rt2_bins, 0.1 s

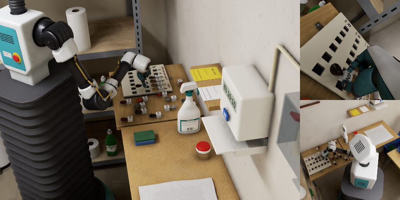R 460 -279 883, 15 -9 -98, 73 68 5, 8, tips 15 30 124, 15 61 125, 6 45 63, -10 41 57, -21 41 52. Base. Camera -1058 -1338 2092, 67 46 -58, 53 -85 -5

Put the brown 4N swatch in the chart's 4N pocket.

0 146 131 128 128 128 128 255 128 128 128 128 128 128 128 128 128 128 128 128 128 128 128 128 128 128
